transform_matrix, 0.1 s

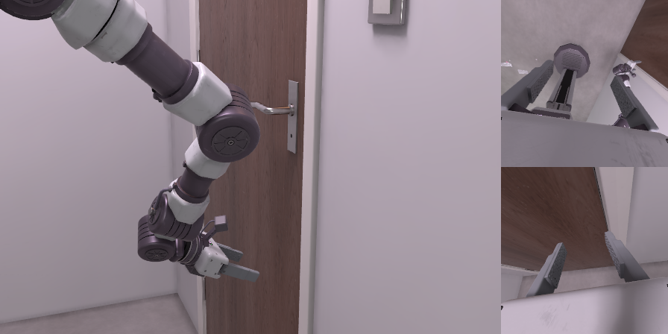R 344 -585 697, 17 -86 -48, -98 -10 -16, 68. L 438 -87 1270, 0 0 -100, 0 -100 0, 104. Camera -675 -211 1223, 90 -34 -27, -35 -94 0
right matrix: -0.087 -0.982 0.170 0.344 -0.502 -0.105 -0.859 -0.585 0.861 -0.160 -0.484 0.697; gripper: 0.068
left matrix: 1.000 0.000 -0.001 0.438 0.000 -1.000 0.002 -0.087 -0.001 -0.002 -1.000 1.270; gripper: 0.104

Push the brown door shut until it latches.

right matrix: -0.081 -0.983 0.166 0.343 -0.499 -0.104 -0.861 -0.566 0.863 -0.152 -0.482 0.700; gripper: 0.103
left matrix: 1.000 -0.002 -0.002 0.438 -0.002 -1.000 0.003 -0.087 -0.002 -0.003 -1.000 1.271
